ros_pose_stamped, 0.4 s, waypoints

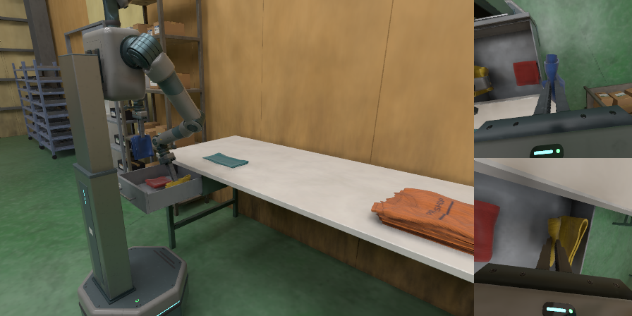R 327 34 726, 10 -38 -92, -2 -92 38, 10. L 323 407 947, 0 0 -100, 0 100 0, 10. Base. Camera -511 -1357 1356, 67 68 -30, 71 -70 -1
right_pose: {position: {x: 0.3266, y: 0.0343, z: 0.7256}, orientation: {x: 0.980, y: 0.001, z: 0.051, w: 0.194}}
right_gripper: {position: 0.0104}
left_pose: {position: {x: 0.3234, y: 0.4070, z: 0.9469}, orientation: {x: 0.000, y: -1.000, z: 0.001, w: 0.000}}
left_gripper: {position: 0.0103}
base: {forward: 0.0000, left: 0.0000, turn_left: 0.000}

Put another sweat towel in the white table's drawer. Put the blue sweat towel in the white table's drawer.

right_pose: {position: {x: 0.3262, y: 0.0893, z: 0.6741}, orientation: {x: 0.985, y: 0.004, z: 0.061, w: 0.159}}
right_gripper: {position: 0.0051}
left_pose: {position: {x: 0.3236, y: 0.4071, z: 0.9469}, orientation: {x: 0.001, y: -1.000, z: 0.000, w: 0.000}}
left_gripper: {position: 0.0058}
